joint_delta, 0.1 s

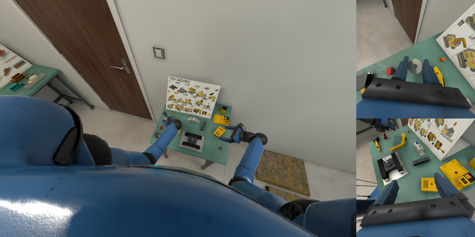R joints 23 7 81 50 -90 86, 504 -208 139, 26 72 -64, 94 -35 0, 94. L joints -14 5 71 -46 -63 -98, 535 248 60, 44 55 -71, 78 -63 0, 38. Torso joints 805. Base. Camera 95 18 933, 48 13 -87, 27 -96 0

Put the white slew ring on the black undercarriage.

L438430604521529419491 B500500500
